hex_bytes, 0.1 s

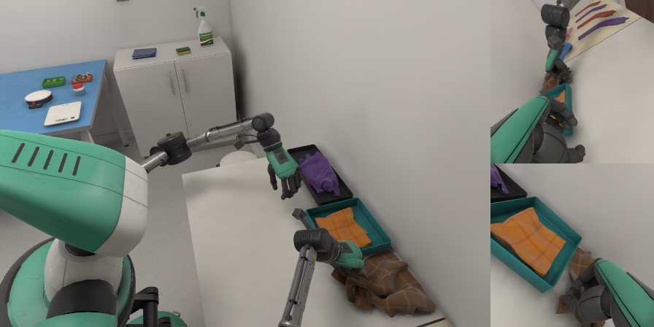R 217 762 480, 3 100 1, 95 -3 32, 0, tips 16 44 122, 17 54 124, 7 45 63, -10 43 56, -22 41 51. L 72 683 708, 0 100 0, -55 0 84, 32, tips 15 -23 124, 21 -70 125, 4 -70 125, -13 -71 122, -28 -73 110. Base. Camera 802, -3 63 78, 100 5 0

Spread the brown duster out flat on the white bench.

7FE7D67F0800800800FFF800800800800800800800800800800800800800800800800800800800800800AB9800800800800800800800800800800800800800800800800800800
